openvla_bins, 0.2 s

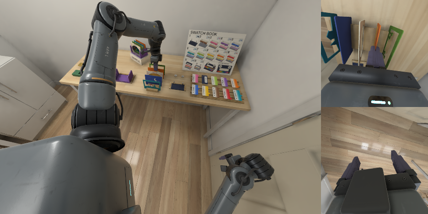R 361 330 574, 0 54 84, 25 81 -52, 94. L -36 -299 836, -1 54 84, 20 -82 53, 1. Base. Head 75 57. Camera 1462, 0 -54 -84

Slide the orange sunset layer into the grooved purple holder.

128 128 128 128 128 128 255 128 122 119 128 128 128 0 128 128 128 128 128
